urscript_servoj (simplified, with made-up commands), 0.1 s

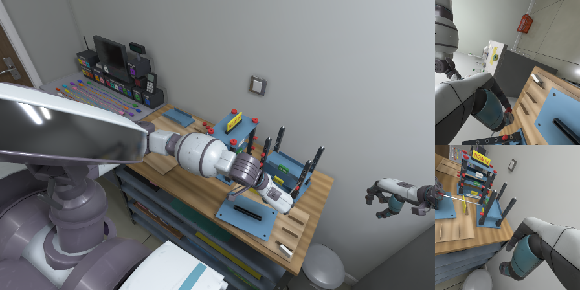R joints 123 75 -115 83 123 -51 -47, 709 -552 205, 1 1 -100, 74 67 1, 16, tips 22 32 153, 23 84 155, 9 54 92. L joints 84 17 -81 113 43 -57 -14, 573 -256 161, 57 -11 -82, 18 98 -1, 1, tips 21 -43 153, 25 -72 155, 9 -55 79. Torso joints 513. Base. Camera 16 -265 890, 66 34 -67, 50 -86 5
right: servoj([2.1487, 1.3058, -2.0072, 1.4463, 2.1382, -0.8933, -0.8187])
right: rq_move(220)
right: set_thumb([0.022, 0.032, 0.153])
right: set_index([0.023, 0.084, 0.155])
right: set_middle([0.009, 0.054, 0.092])
left: servoj([1.4714, 0.2966, -1.4171, 1.9801, 0.7496, -0.9995, -0.2457])
left: rq_move(254)
left: set_thumb([0.021, -0.043, 0.153])
left: set_index([0.025, -0.072, 0.155])
left: set_middle([0.009, -0.055, 0.079])
set_torso([0.513])
set_base([0.000, 0.000, 0.0000])

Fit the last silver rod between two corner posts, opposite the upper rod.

right: servoj([2.1503, 1.3067, -2.0068, 1.4476, 2.1367, -0.8939, -0.8177])
right: set_index([0.023, 0.085, 0.155])
right: set_middle([0.009, 0.054, 0.093])
left: servoj([1.4898, 0.2973, -1.4108, 1.9567, 0.7810, -0.9914, -0.2733])
left: rq_move(255)
left: set_thumb([0.024, -0.061, 0.147])
left: set_index([0.027, -0.053, 0.148])
set_base([0.000, 0.000, -0.0003])
